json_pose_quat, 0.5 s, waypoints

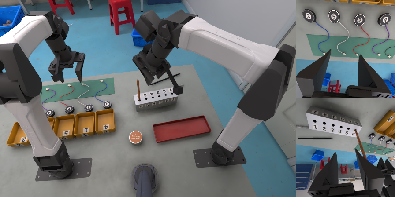R 317 -59 188, 33 27 -91, -62 79 1, 50. L 400 296 126, 4 0 -100, 6 100 0, 75. Camera -88 -6 635, 58 -5 -81, -8 -100 0
{"right": {"position": [0.317, -0.059, 0.188], "rotation": [0.202, -0.317, 0.924, 0.074], "gripper": 0.050}, "left": {"position": [0.400, 0.296, 0.126], "rotation": [0.019, 0.029, 0.999, 0.001], "gripper": 0.075}}

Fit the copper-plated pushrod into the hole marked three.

{"right": {"position": [0.298, -0.010, 0.202], "rotation": [0.236, -0.378, 0.890, 0.092]}}
